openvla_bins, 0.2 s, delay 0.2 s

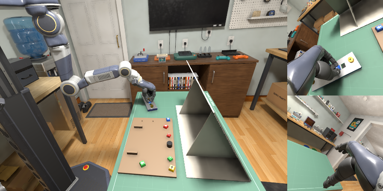R -212 154 207, 62 78 8, 62 -41 -67, 96, tips 15 -12 123, 21 106 124, 4 106 125, -13 107 122, -28 104 102. L 36 29 834, 8 86 50, -97 19 -17, 0, tips 14 -35 125, 16 -57 126, 6 -44 74, -10 -40 66, -21 -39 60. Base. Camera 471, -7 -87 -49

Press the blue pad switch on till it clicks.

128 128 128 128 128 128 255 128 128 128 128 128 128 128 128 128 128 128 128 128 128 128 128 130 129 128 128 128 0 128 127 128 128 129 128 128 128 128 128 128 128 128 128 128 128 128 128
